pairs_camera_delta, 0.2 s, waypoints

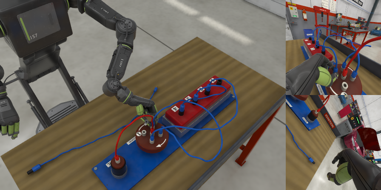R -477 134 916, -26 78 56, 68 56 -47, 19, tips 15 23 124, 15 71 125, 7 44 74, -10 40 66, -21 40 59. L 36 118 1058, 31 94 14, -93 33 -16, 0, tips 19 -39 122, 16 -62 125, 7 -46 63, -10 -44 55, -22 -42 50. Base. Camera 1004, 0 -66 -76

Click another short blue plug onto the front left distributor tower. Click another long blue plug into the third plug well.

R: position x=+1 y=+2 z=+0 rotation rx=+0.0 ry=-0.1 rz=+0.1 grip=+1 thumb thumb_x=+0 thumb_y=+0 thumb_z=+0 index index_x=+0 index_y=+0 index_z=+0 middle middle_x=+0 middle_y=+0 middle_z=+0 ring ring_x=+0 ring_y=+0 ring_z=+0 little little_x=+0 little_y=+0 little_z=-1 | L: position x=+2 y=+0 z=-1 rotation rx=+0.5 ry=-0.6 rz=+0.6 thumb thumb_x=+3 thumb_y=-36 thumb_z=-21 index index_x=+9 index_y=+43 index_z=-26 middle middle_x=+0 middle_y=+0 middle_z=+0 ring ring_x=+0 ring_y=+0 ring_z=+0 little little_x=+0 little_y=+0 little_z=+0 | base forward=+0 left=+0 turn_left=+0.0
